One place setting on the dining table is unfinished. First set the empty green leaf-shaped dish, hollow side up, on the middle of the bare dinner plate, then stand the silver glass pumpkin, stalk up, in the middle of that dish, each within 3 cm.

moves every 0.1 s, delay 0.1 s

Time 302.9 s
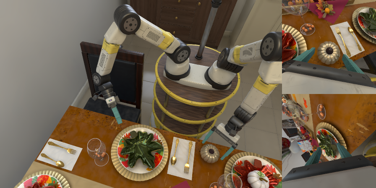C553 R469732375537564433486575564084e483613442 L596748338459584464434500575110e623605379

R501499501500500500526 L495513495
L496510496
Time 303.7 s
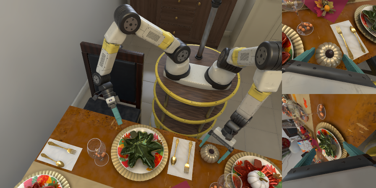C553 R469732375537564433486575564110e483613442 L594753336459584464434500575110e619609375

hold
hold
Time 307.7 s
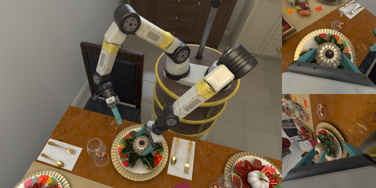C553 R469732375537564433486575564110e483613442 L497743344449584483469499595097e586620377

L502515501
L503511501
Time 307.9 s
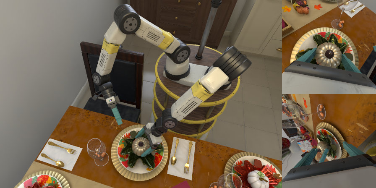C553 R469732375537564433486575564110e483613442 L497748344449584483468500595097e583621377

L502505501
hold
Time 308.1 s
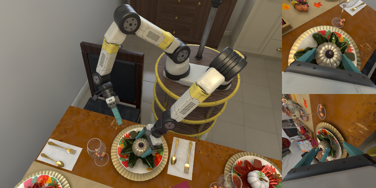C553 R469732375537564433486575564110e483613442 L497749344449584483468500595097e581622378

hold
hold
L501499501500500500513
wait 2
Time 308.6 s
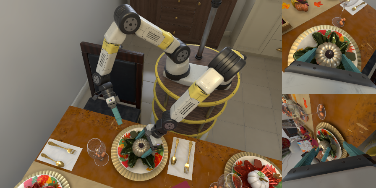C553 R469732375537564433486575564110e483613442 L497749344449584483468500595097e581622378

hold
hold
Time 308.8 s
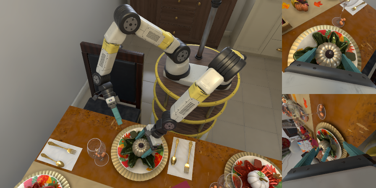C553 R469732375537564433486575564110e483613442 L497749344449584483468500595105e582622378

hold
L504496502
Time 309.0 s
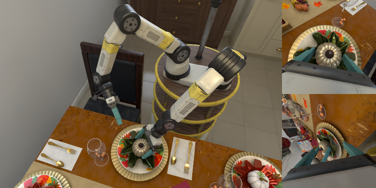C553 R469732375537564433486575564110e483613442 L497749344449584483468500595110e582622378

L508489503
L512481504
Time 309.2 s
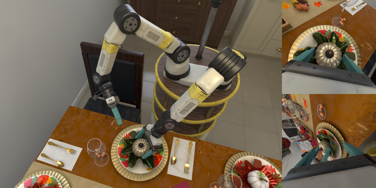C553 R469732375537564433486575564110e483613442 L498748344449584483468500595110e583620378

L515474505
L518468507
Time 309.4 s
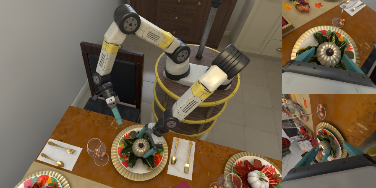C553 R469732375537564433486575564110e483613442 L501744345449584483468500595110e588616379

L520463508e536478502
L520460508
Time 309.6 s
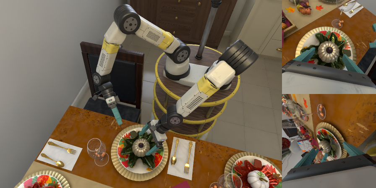C553 R469732375537564433486575564110e483613442 L506734346449584483468500595110e595611380

L520460508
L518466506
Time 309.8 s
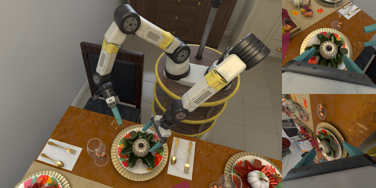C553 R469732375537564433486576564110e483613442 L509727348449584483468500595110e604606382

L512475504
L507486503
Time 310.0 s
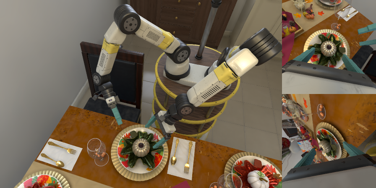C553 R469732375537564433486575564110e483613442 L512720349449584483468500595110e610603382

L503494502
hold
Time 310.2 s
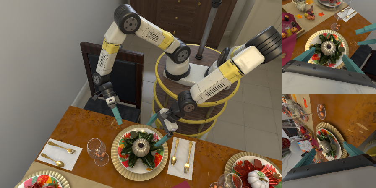C553 R469732375537564433486575564110e483613442 L513718349449584483468500595110e612603383

hold
hold
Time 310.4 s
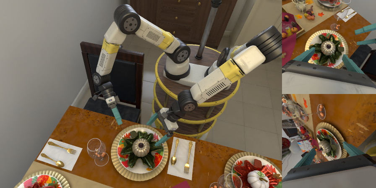C553 R469732375537564433486575564110e483613442 L513718349449584483468500595110e612603382

hold
hold
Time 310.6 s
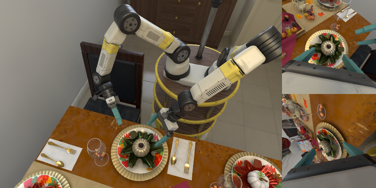C553 R469732375537564433486575564110e483613442 L513718349449584483468500595110e612603382

hold
hold
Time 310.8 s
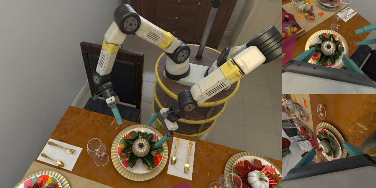C553 R469732375537564433486575564110e483613442 L513718349449584483468500595110e612603382

hold
hold
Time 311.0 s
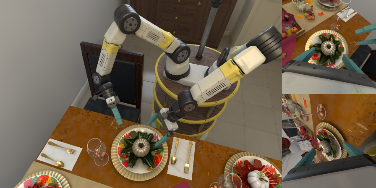C553 R469732375537564433486575564110e483613442 L513718349449584483468500595110e612603382

done
